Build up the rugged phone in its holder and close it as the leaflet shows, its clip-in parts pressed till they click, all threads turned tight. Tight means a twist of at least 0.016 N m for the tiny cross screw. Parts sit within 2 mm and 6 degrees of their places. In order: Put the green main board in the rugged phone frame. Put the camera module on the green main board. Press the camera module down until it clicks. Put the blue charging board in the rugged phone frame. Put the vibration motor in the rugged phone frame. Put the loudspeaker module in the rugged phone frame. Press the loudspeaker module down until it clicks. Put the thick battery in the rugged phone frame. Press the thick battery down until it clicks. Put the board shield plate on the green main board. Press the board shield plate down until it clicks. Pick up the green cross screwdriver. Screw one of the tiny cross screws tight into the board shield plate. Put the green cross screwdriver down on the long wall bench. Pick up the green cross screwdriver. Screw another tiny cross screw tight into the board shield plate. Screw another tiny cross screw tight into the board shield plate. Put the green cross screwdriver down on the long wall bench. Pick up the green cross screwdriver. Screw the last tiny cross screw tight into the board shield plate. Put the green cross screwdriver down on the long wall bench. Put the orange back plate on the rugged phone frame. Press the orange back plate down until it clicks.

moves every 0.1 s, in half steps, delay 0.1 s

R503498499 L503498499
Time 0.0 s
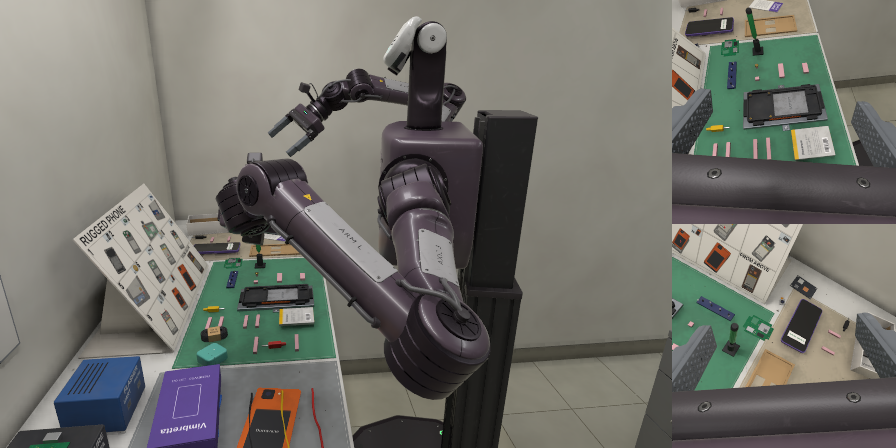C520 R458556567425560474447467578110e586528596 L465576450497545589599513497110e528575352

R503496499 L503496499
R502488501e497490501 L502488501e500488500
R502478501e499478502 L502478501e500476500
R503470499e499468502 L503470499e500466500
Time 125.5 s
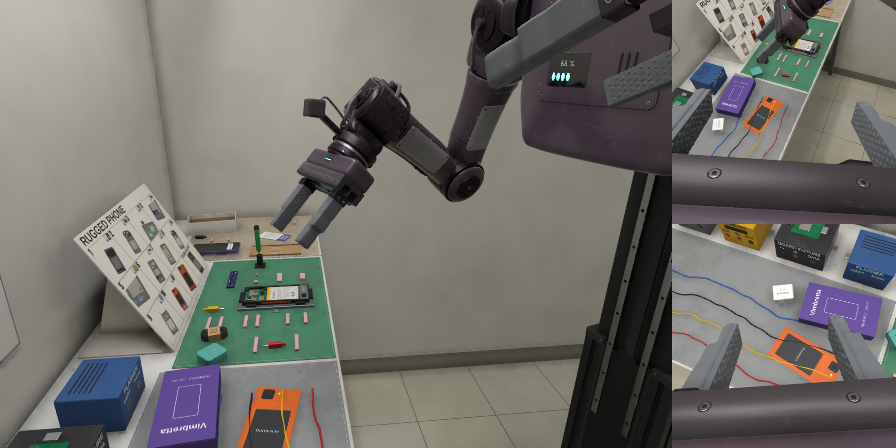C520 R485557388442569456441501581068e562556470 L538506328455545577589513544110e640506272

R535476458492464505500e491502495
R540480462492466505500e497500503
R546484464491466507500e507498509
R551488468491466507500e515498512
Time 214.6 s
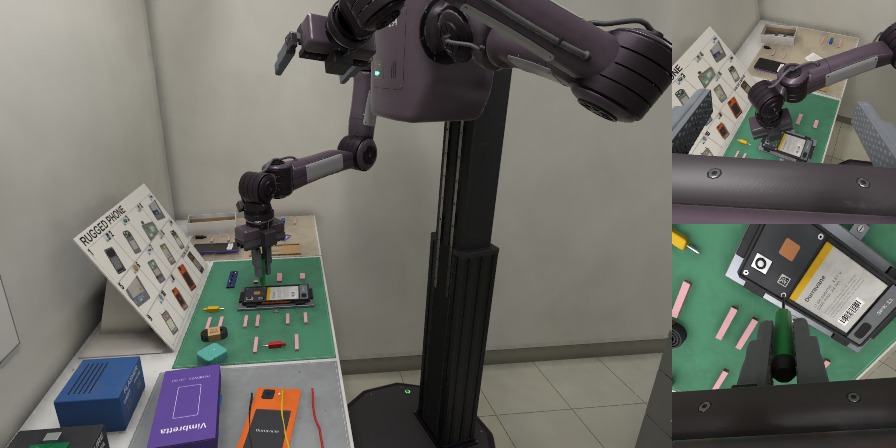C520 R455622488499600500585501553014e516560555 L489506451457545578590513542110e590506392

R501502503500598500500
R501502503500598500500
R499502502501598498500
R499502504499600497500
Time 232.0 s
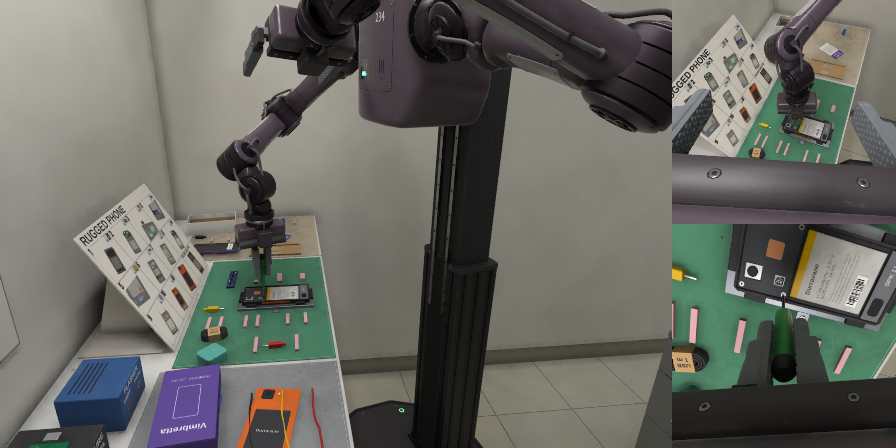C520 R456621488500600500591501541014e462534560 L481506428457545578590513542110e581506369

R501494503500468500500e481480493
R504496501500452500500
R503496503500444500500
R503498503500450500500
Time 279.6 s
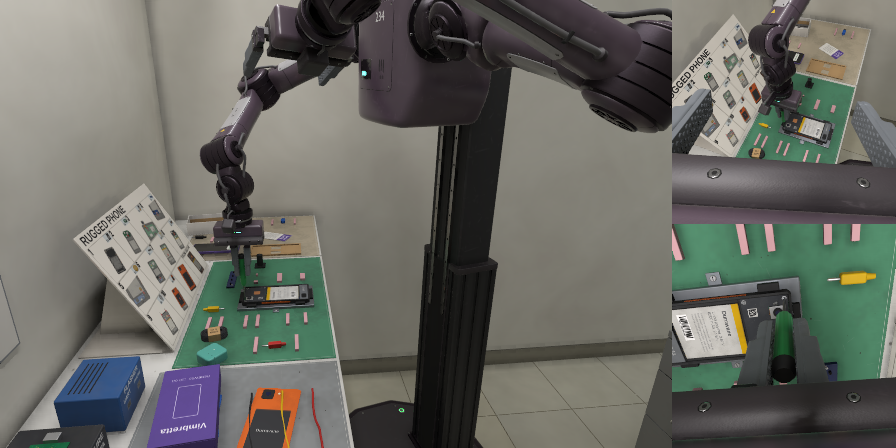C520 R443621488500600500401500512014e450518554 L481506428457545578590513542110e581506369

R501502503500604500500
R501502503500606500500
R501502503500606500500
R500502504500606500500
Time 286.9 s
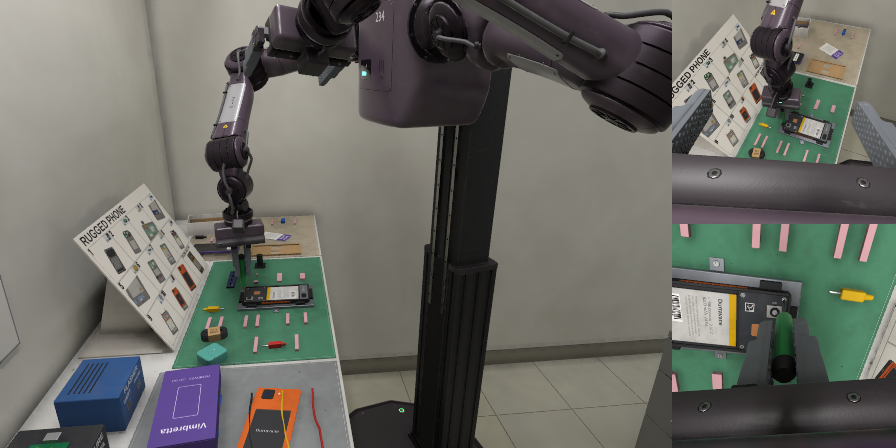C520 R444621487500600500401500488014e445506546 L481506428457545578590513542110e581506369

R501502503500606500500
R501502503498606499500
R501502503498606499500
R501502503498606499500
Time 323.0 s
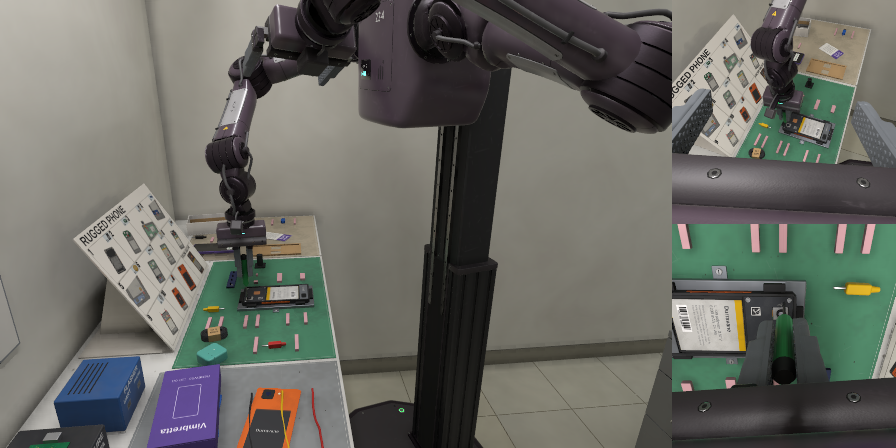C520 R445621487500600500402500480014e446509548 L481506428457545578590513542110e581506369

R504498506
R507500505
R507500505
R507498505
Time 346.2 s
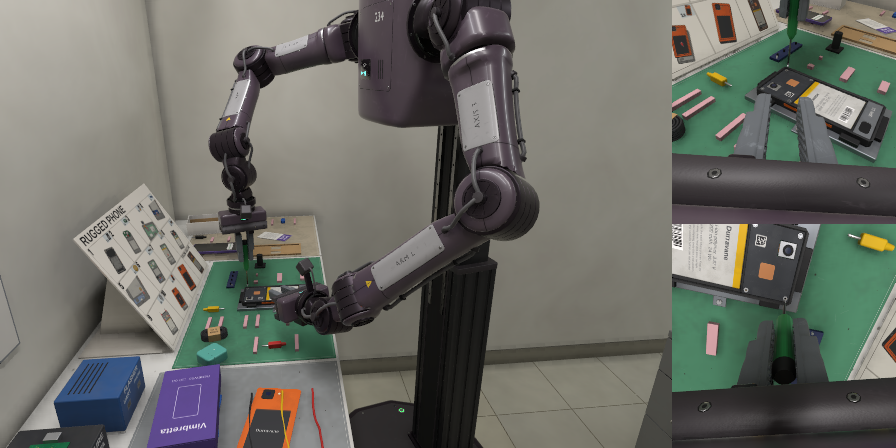C520 R442619503500600500409500460014e446502562 L467622467441521578580500560020e557548394

R502504501
R502504501
R502504501
hold
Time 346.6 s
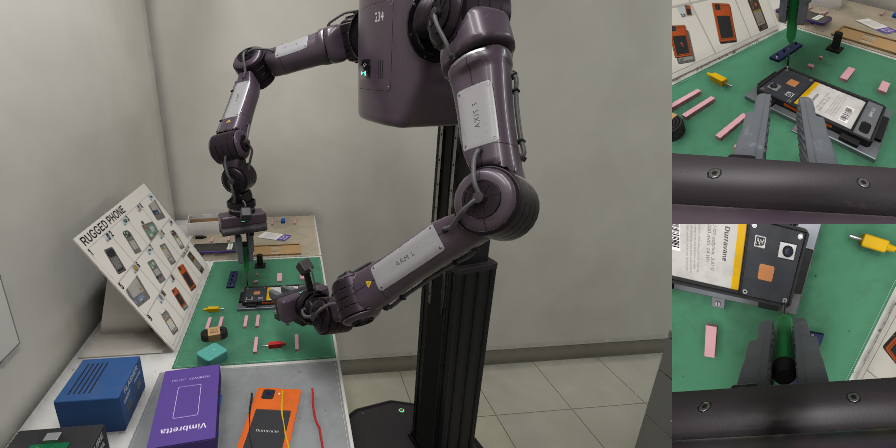C520 R442620503500600500409500459014e446503561 L467622467441521578580500560020e557548394

R502500501
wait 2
R502490501
R502484501
R502488501
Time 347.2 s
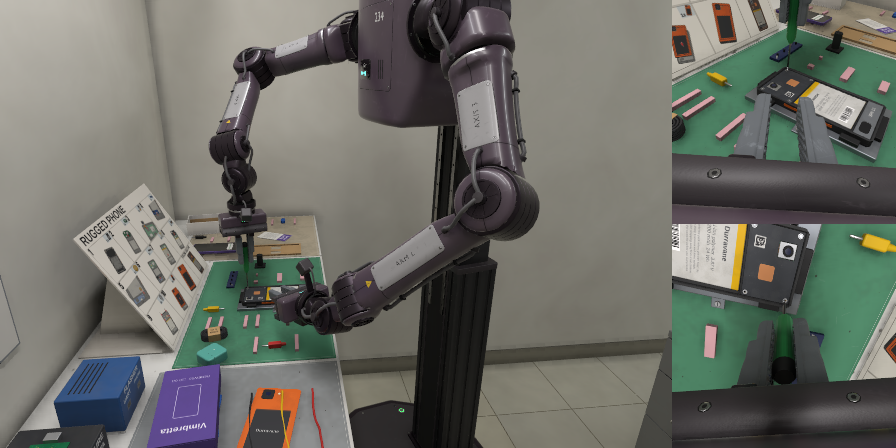C520 R442619503500600500409500460014e446503562 L466622467441521578580500560020e557548394

hold
R502500501
R502504501
R502506501
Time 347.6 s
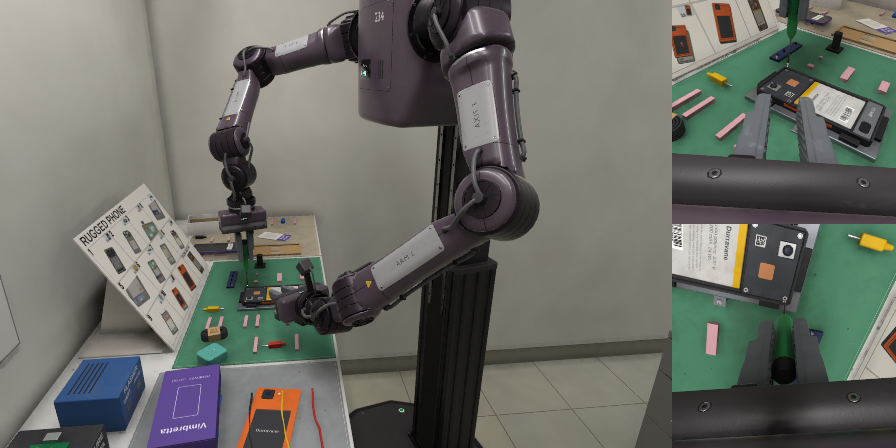C520 R442619503500600500409500460014e446503562 L467622467441521578580500560020e557548394

R502504501
R502504501
R502504501
R502502501
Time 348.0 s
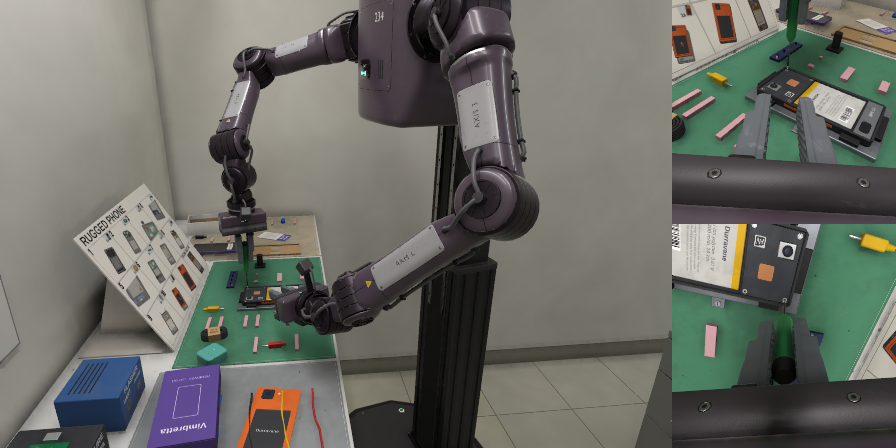C520 R442620503500600500409500459014e447503561 L466622467441521578580500560020e557548394

hold
hold
R502490501
R502484501e496486499
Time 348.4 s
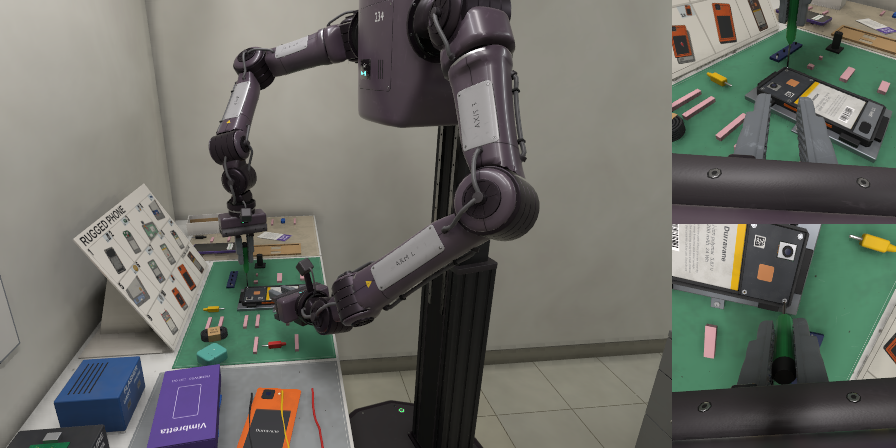C520 R442620503500600500409500459014e447503561 L467622467441521578580500560020e557548394

R501488503
hold
R502502501
R502504501
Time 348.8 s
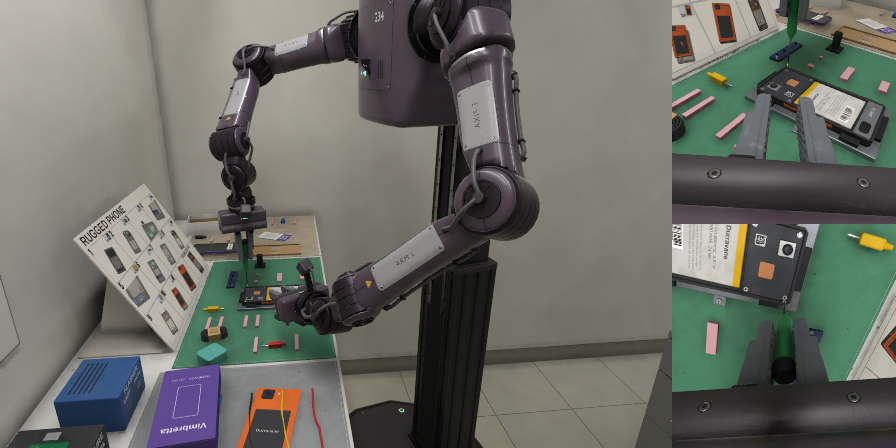C520 R442618504500600500409500459014e446502561 L467622467441521578580500560020e557548394

R502506501
R502506501
R502504501
R502502501
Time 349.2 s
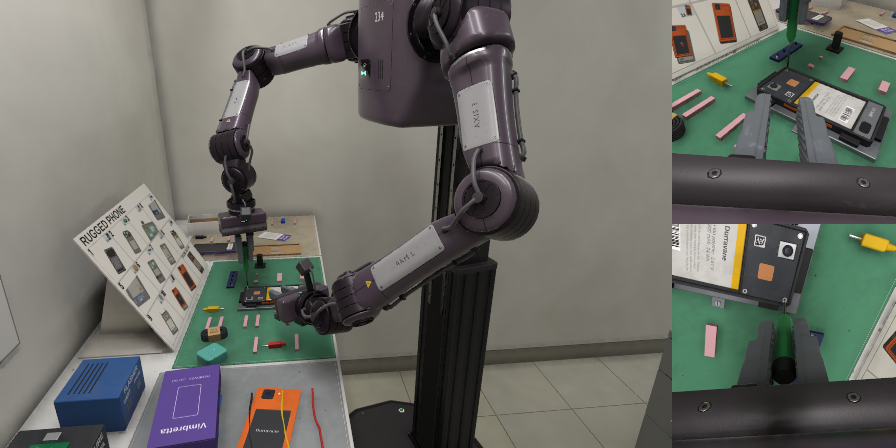C520 R442620503500600500409500459014e446503561 L466622467441521578580500560020e557548394

R502502501
hold
hold
hold
R502490501
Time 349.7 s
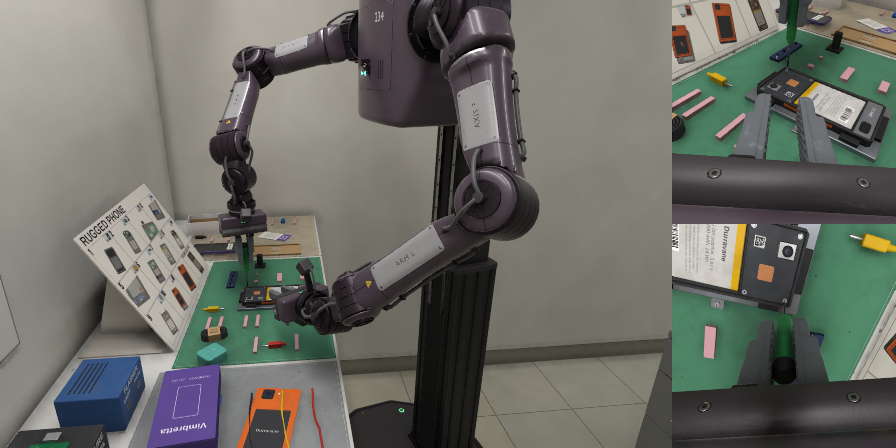C520 R442620503500600500409500459014e446503561 L467622467441521578580500560020e557548394

R502482501
R500486500
R502496501
R502502501
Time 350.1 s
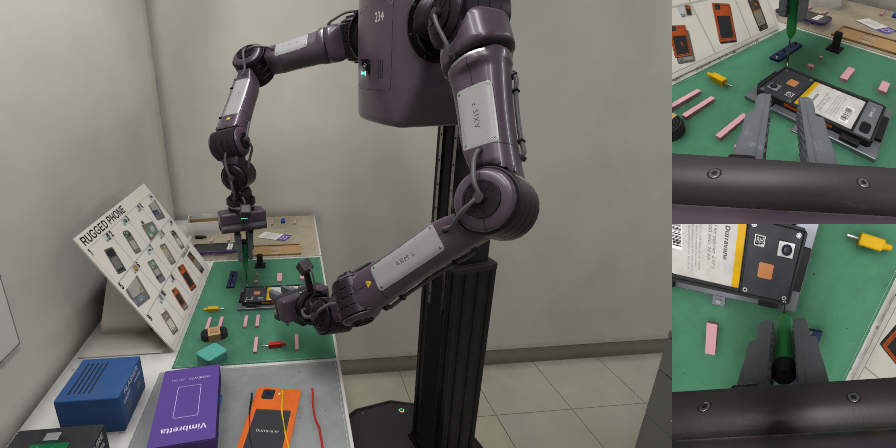C520 R442618503500600500409500459014e446502561 L467622467441521578580500560020e557548394

R502506501
R502506501
R502504501
R502504501
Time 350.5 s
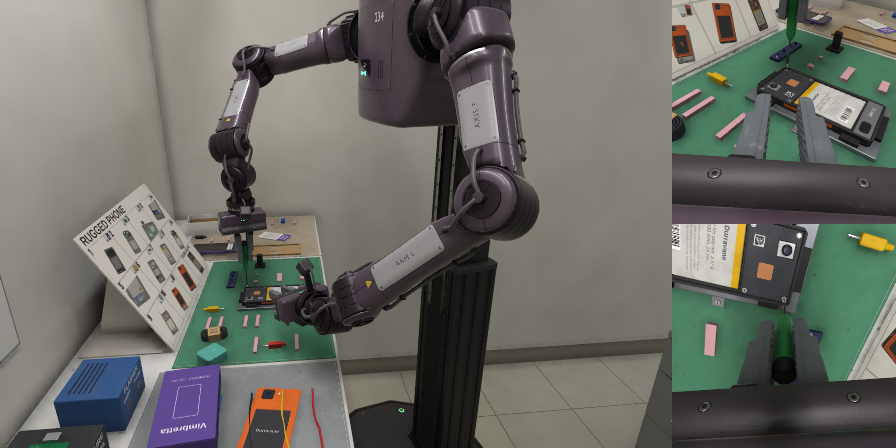C520 R442619503500600500409500459014e446502561 L466622467441521578580500560020e557548394

R502504501
R502502501
hold
hold
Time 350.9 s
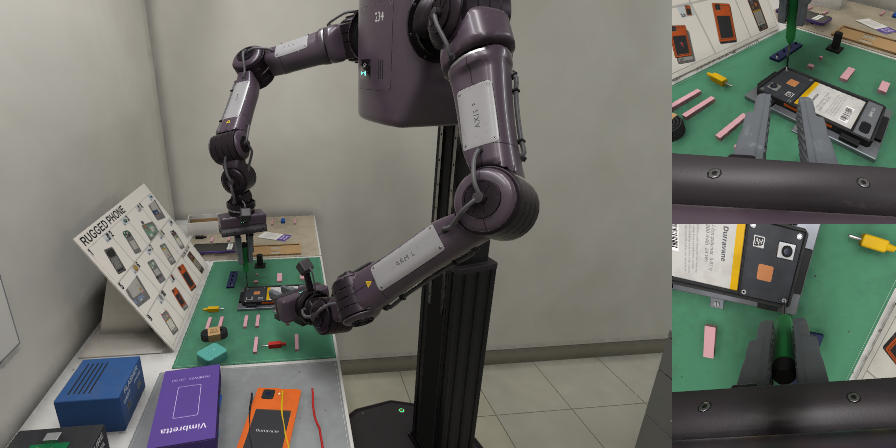C520 R442620503500600500409500459014e446503561 L467622467441521578580500560020e557548394

R502500501
R502502501
R502504501
hold
hold
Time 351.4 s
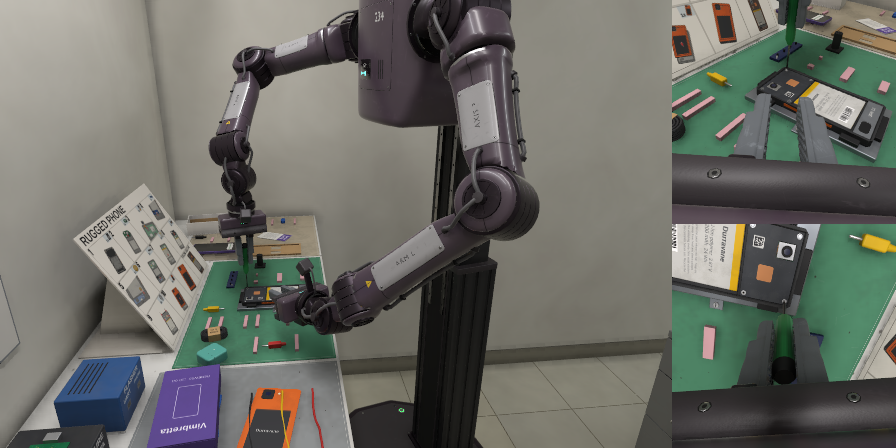C520 R442621503500600500409500459014e446503560 L467622467441521578580500560020e557548394

R504500501
R504502501500506500500
R502502501500544500500
R501502503498584499500
R499502502498602499500
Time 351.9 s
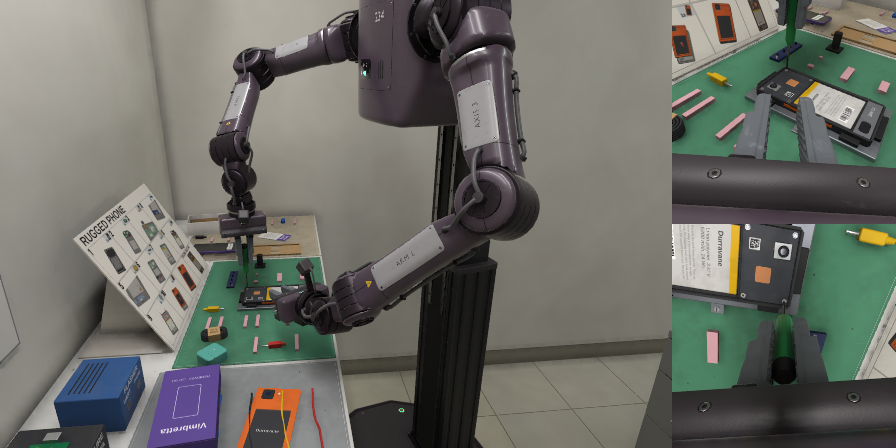C520 R442621503499600500402499482014e447506562 L467622467441521578580500560020e557548394

R499502502499606497500
R499502502501606498500
R501502503500606500500
R501502503500606500500
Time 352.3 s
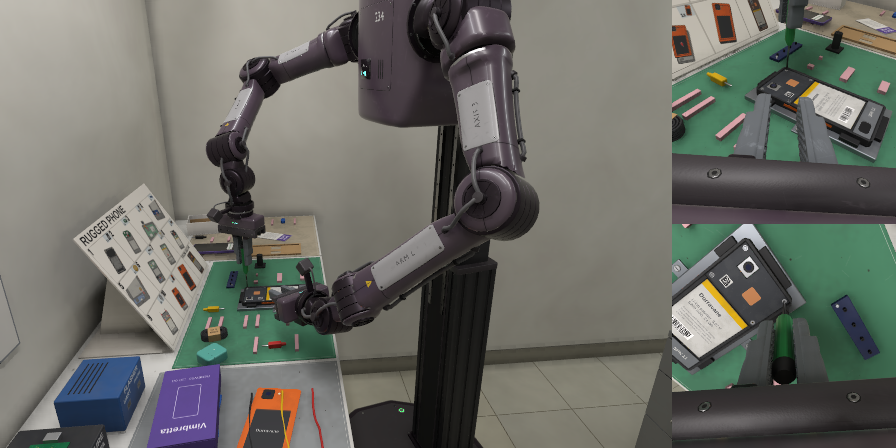C520 R441621503500600500418500558014e450511566 L467622468441521578580500560020e557548394

R501502503500604500500e510518508
R500502504498604499500
R500502504498606499500
R503502503500606500500
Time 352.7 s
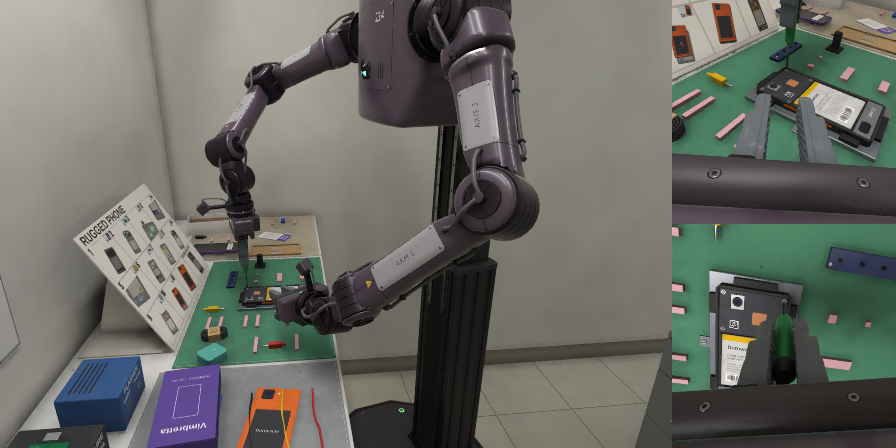C520 R441621504500600499485501599014e453516569 L467622467441521578580500560020e557548394

R503502503500606500500
R503502503500606500500
R503502503500606500500
R502502505498604499500e511516504
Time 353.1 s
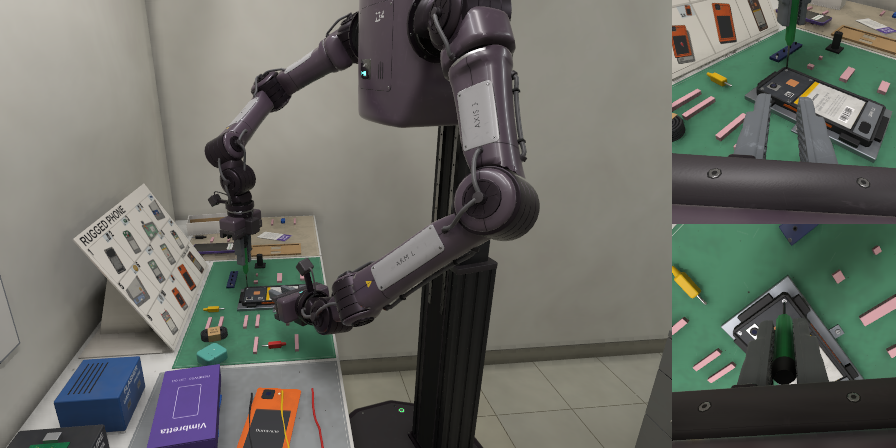C520 R441621505500600500561500579014e457521570 L467622467441521578580500560020e557548394

R503502503498604499500
R506502502500606500500
R506502502500606500500
R504502501501606498500
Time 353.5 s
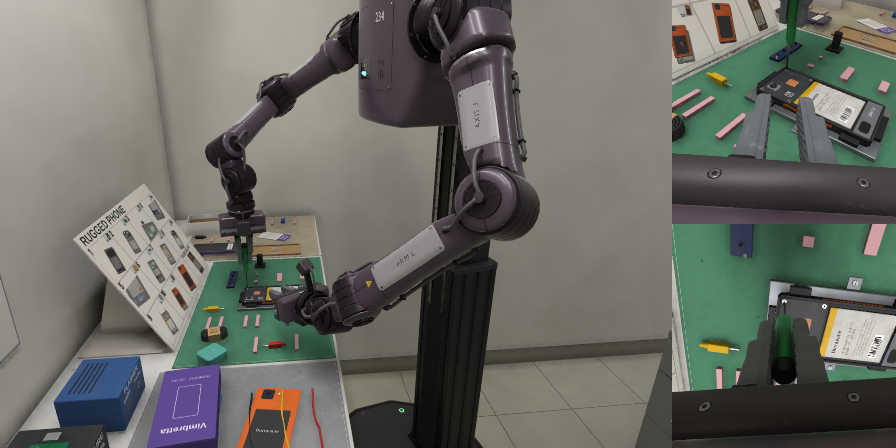C520 R442621505499600500599501511014e460525572 L467622467441521578580500560020e557548394

R504502501499606497500
R504502500500606500500
R504502500500606500500e511516498
R504502500500604500500
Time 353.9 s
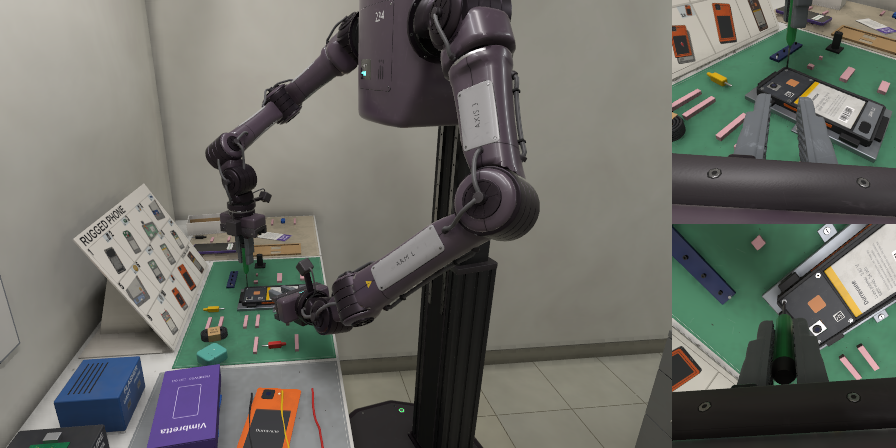C520 R442621505500600500577500436014e463529572 L467622467441521578580500560020e557548394

R503500499500598500500
R502494501500562500500
R502486501500514500500
R500486500500460500500
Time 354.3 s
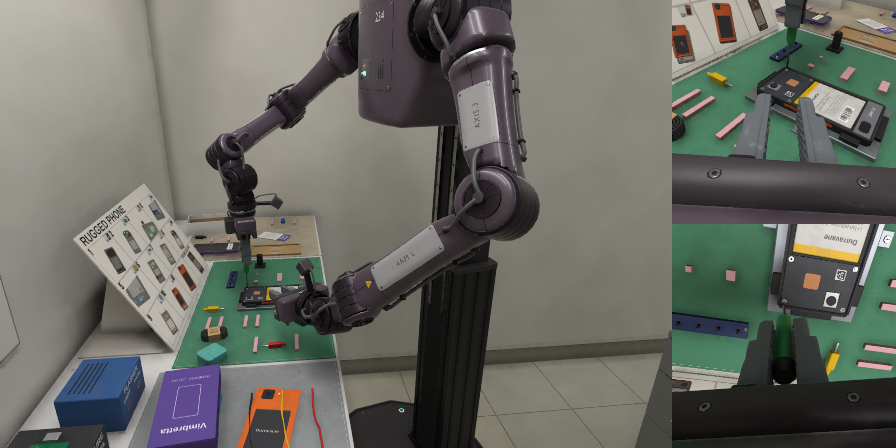C520 R442620505500600500531500405014e465531573 L466622467441521578580500560020e557548394

R499494502500418500500
R499498504500402500500
R499496502500400500500
R500496500500400500500
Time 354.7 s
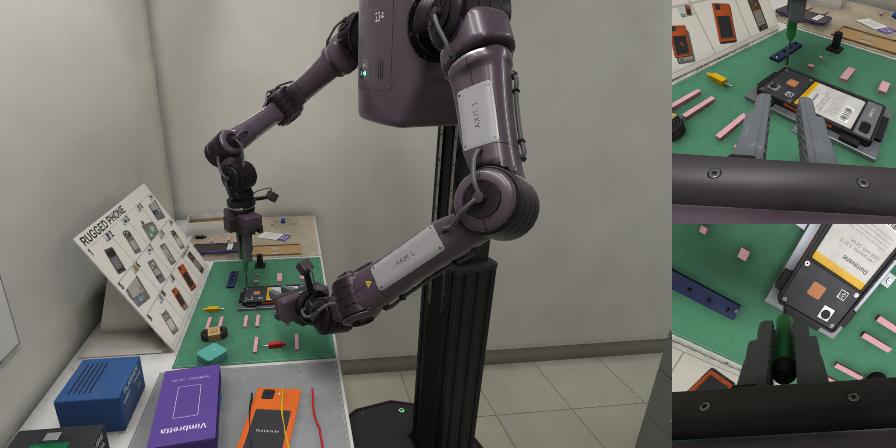C520 R442619505500600500580500440014e462527573 L466622468441521578580500560020e557548394

R500498500499400502500e482478497
R500496500499400502500
R497496501500400500500
R498498499500400500500
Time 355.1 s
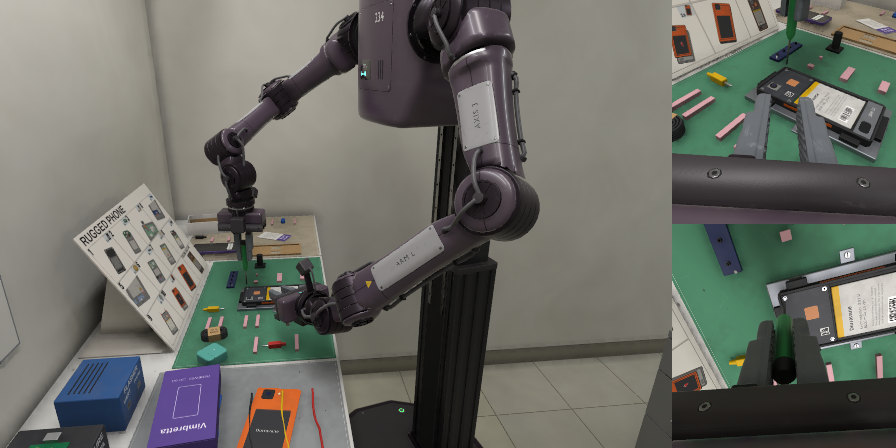C520 R441619505500600500599500513014e459523572 L466622468441521578580500560020e557548394

R499498497500398500500
R501496498500398500500
R503496499499400502500
R503496499499400502500e485476490
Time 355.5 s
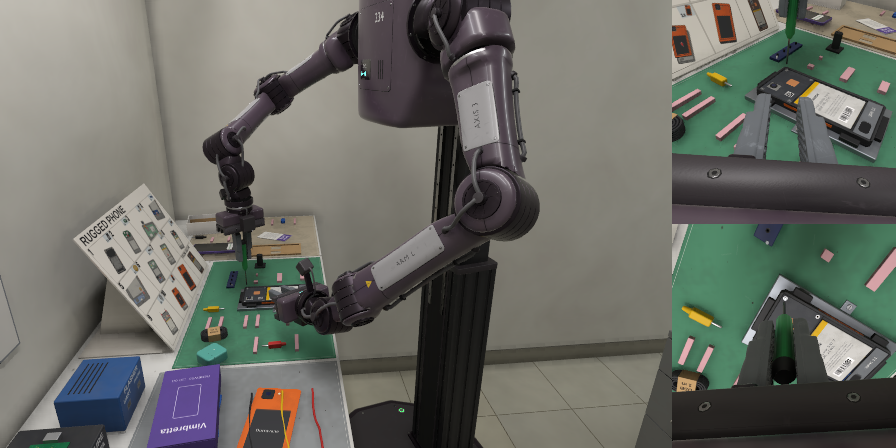C520 R441618504500600500561500579014e456519571 L466622467441521578580500560020e557548394

R501496498500400500500
R501496496500400500500
R503498497500398500500
R503498497500398500500
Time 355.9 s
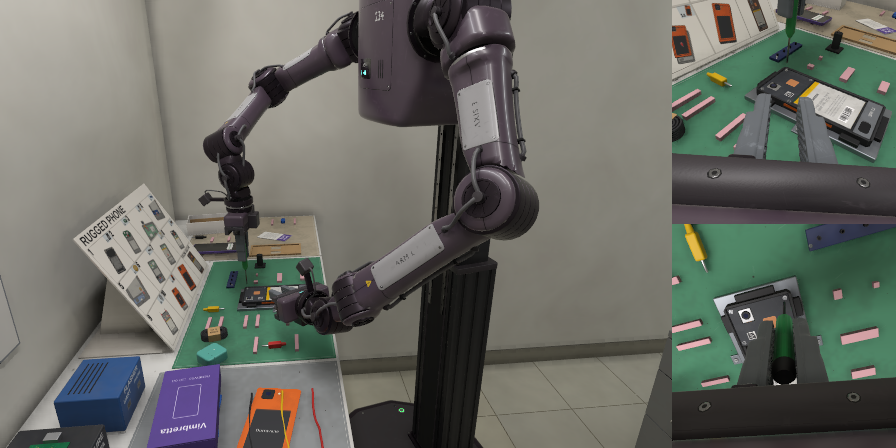C520 R441618504500600500488500599014e453515569 L467622468441521578580500560020e556548394

R503498499500400500500
R503496499500400500500
R504496500499400502500
R506496500497400501500e486476486
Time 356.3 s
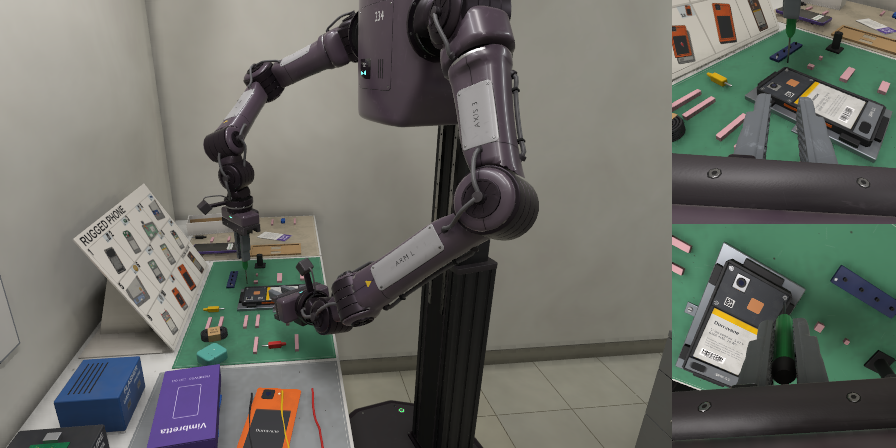C520 R441618503500600500421500562014e451511567 L466622467441521578580500560020e557548394

R506496500498398499500
R504496501500398500500
R504498501500404500500
R502502501500428500500
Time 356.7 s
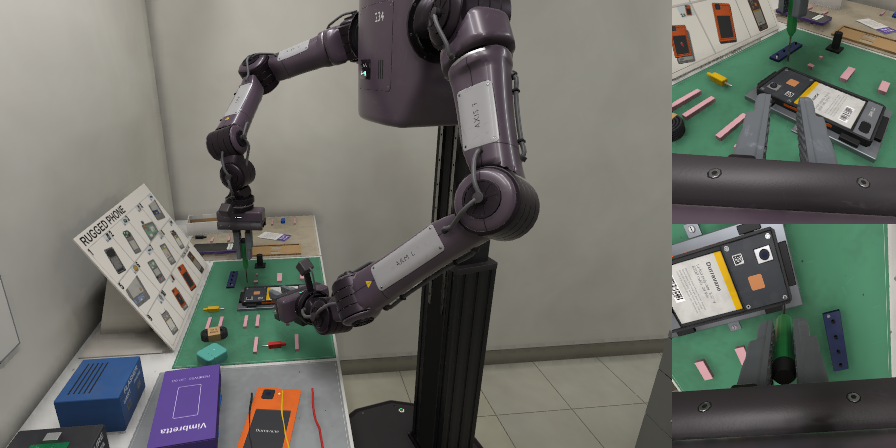C520 R442617504500600500400500498014e448506565 L467622467441521578580500560020e557548394

R504506501500454500500
R502504501500478500500
R502500501
hold
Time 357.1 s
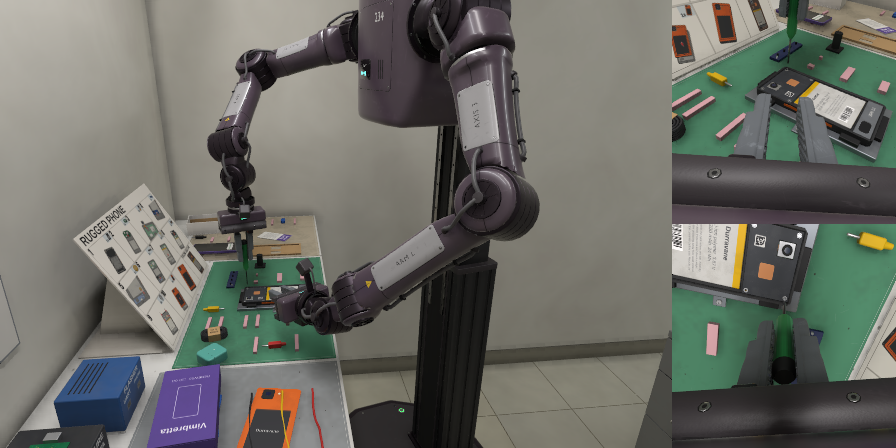C520 R442618504501600500408500460014e447504563 L467622467441521578580500560020e557548394

hold
R504502501499494502500
R503506499501488503500
R502506501
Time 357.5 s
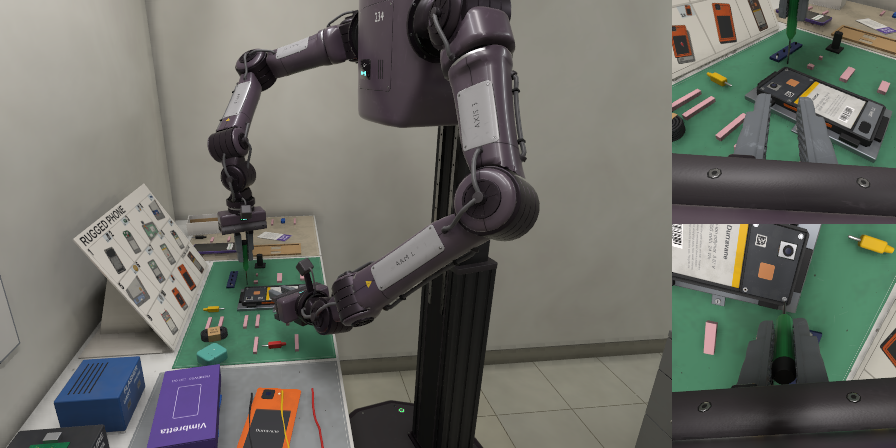C520 R442619503500600500410500455014e447505563 L467622468441521578580500560020e557548394

R502506501500498500500
R502508501
R502506501
R502504501
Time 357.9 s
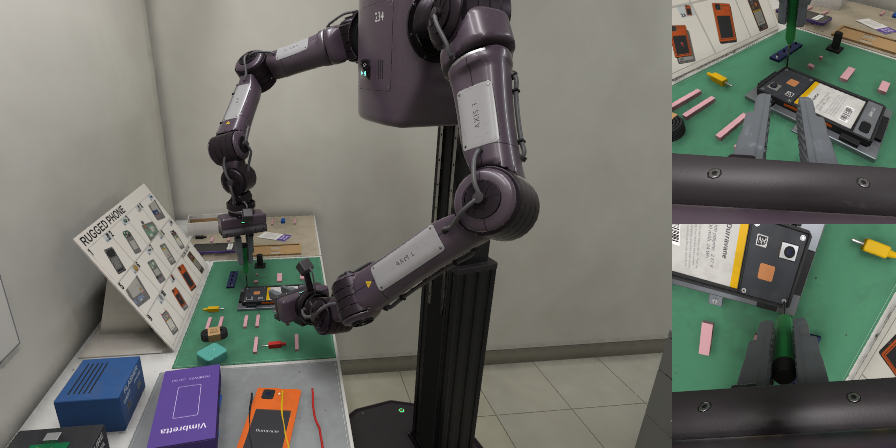C520 R442621503500600500411500455014e447506562 L466622467441521578580500560020e557548394

R502502501500508500500
R500502500500544500500
R500502500500584500500
R499502502497602501500
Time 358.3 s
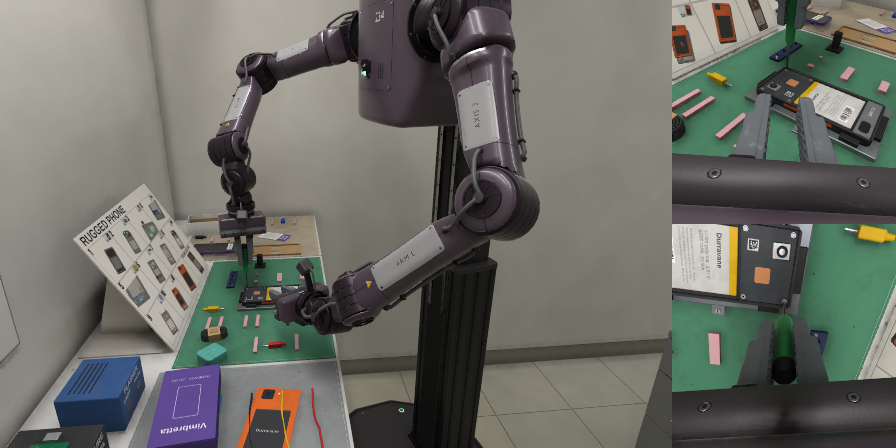C520 R442621503500600501401500486014e448508563 L467622467441521578580500560020e557548394

R499502502497606501500
R499502504498606499500
R499502502500608500500
R499502502500608500500e511520506
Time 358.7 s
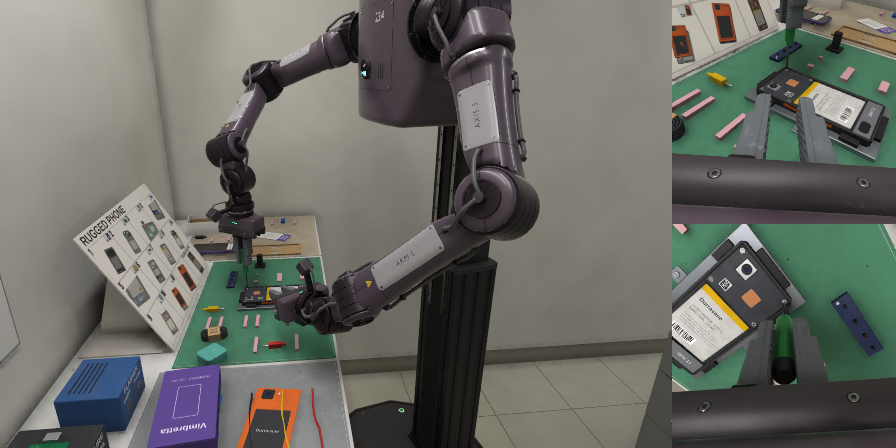C520 R441621503500600500416500554014e451512566 L467622468441521578580500560020e557548394

R499502502500606500500
R499502504498606499500
R500502504497606501500
R500502504500606500500
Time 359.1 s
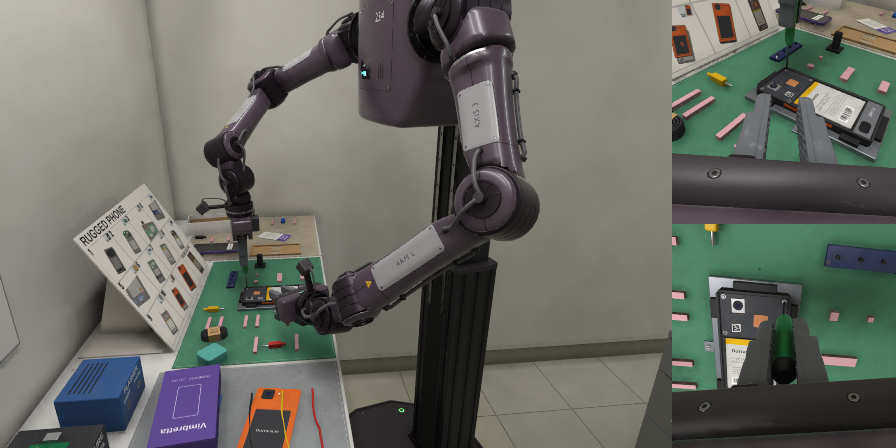C520 R441621504500600500482500598014e454517568 L467622467441521578580500560020e557548394

R500502504500606500500
R501502503500608500500
R503502503499608502500e512516507
R503502503499606502500
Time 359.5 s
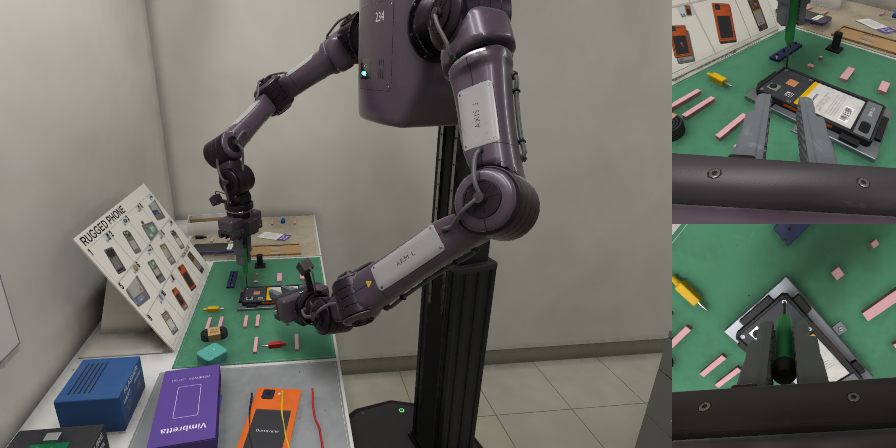C520 R441621505500600500567500574014e458522571 L467622467441521578580500560020e557548394

R502502505498606499500
R503502503498606499500
R504502501500606500500
R504502501500606500500
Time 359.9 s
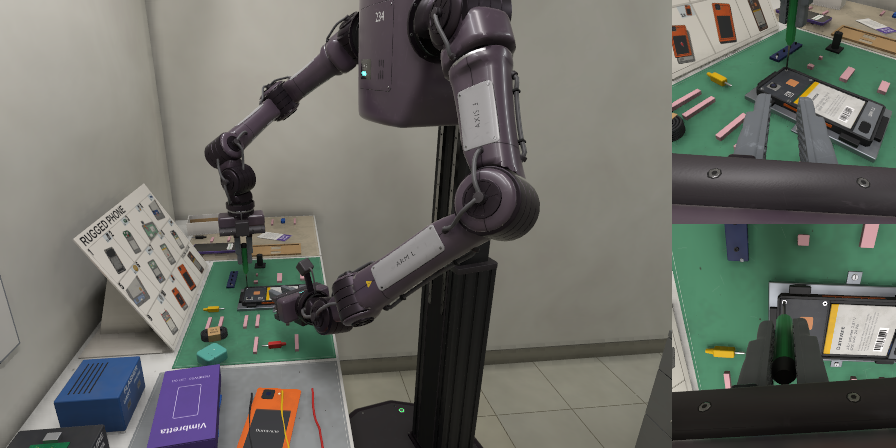C520 R441621505500600500599500513014e461525572 L467622467441521578580500560020e557548394

R504502501499606502500
R504502501499606502500
R502502501500606500500e512516496
R503502499500608500500
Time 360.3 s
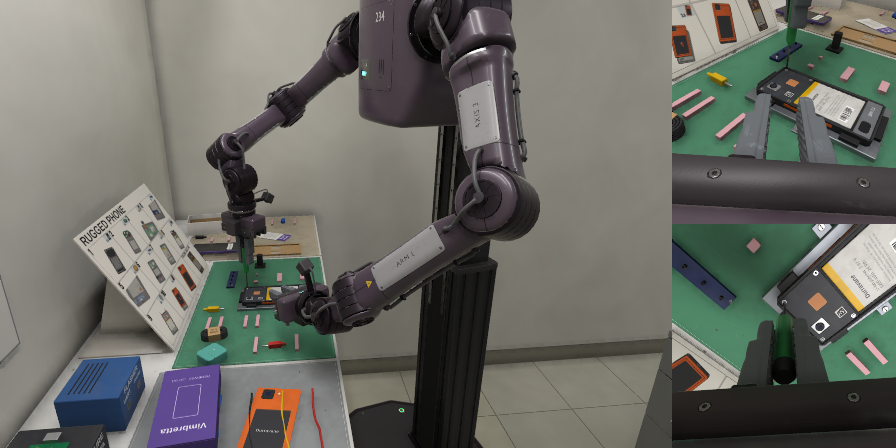C520 R442621505500600499578500437014e465530573 L467622467441521578580500560020e557548394

R502500501500600500500
R500494500500562500500
R499486502500514500500
R502486501501460503500
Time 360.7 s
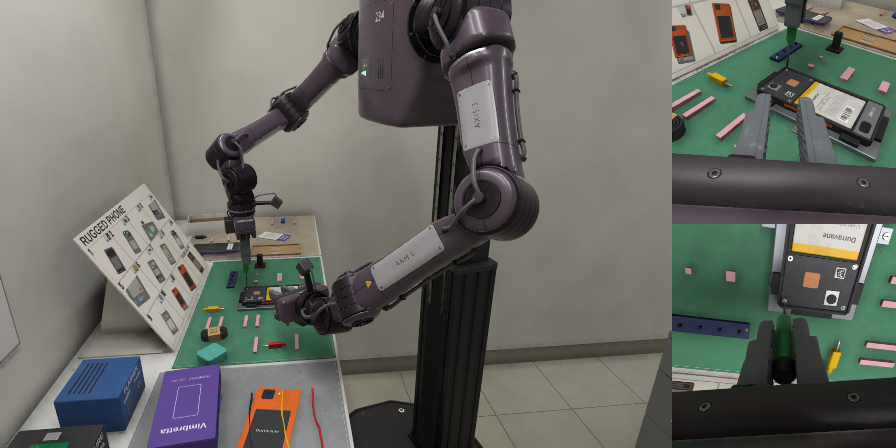C520 R442620505500600500532500405014e467533573 L466622467441521578580500560020e557548394

R501492503499418502500
R499496502500402500500
R499498502502400501500
R498498499502400501500
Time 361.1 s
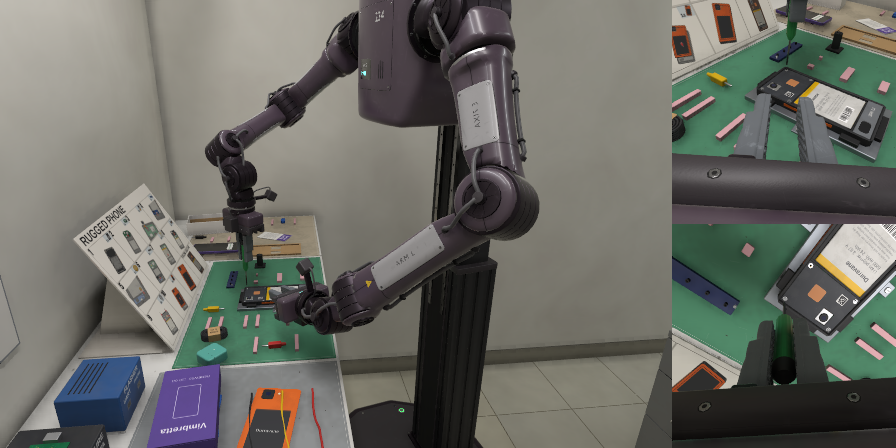C520 R442619505500600500586500448014e464529573 L467622468441521578580500560020e557548394

R497496501500400500500e480478497
R499496502500400500500
R500496500500400500500
R501498498500398500500
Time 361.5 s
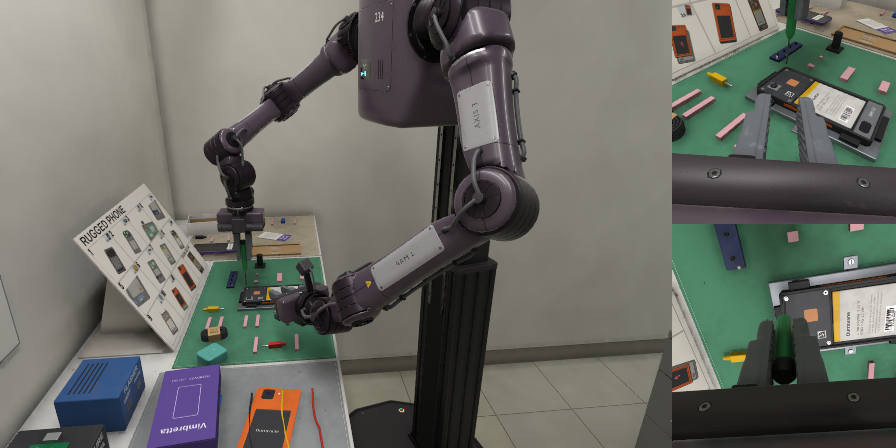C520 R441619505500600500597500523014e460525572 L466622468441521578580500560020e557548394

R498498499500398500500
R499496497500400500500
R501496498499400502500
R503498499499400502500e484478492
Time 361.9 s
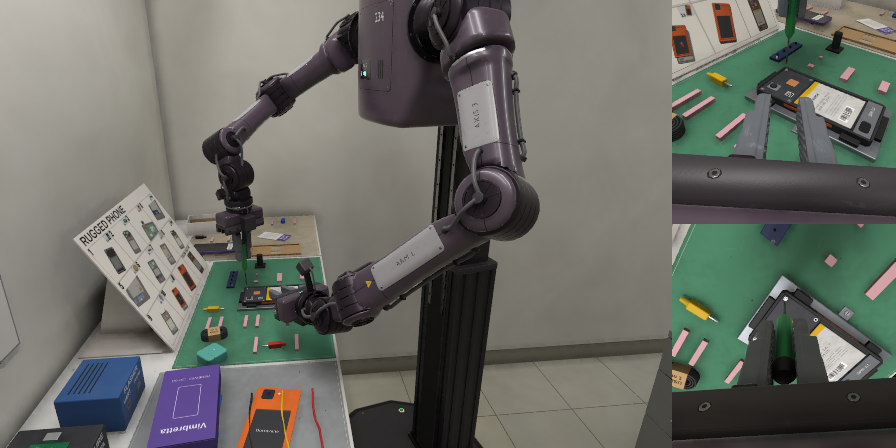C520 R441618504500600500553500585014e458522571 L466622467441521578580500560020e557548394

R501496498500400500500
R501496496500398500500
R501498496500398500500
R503496497500400500500
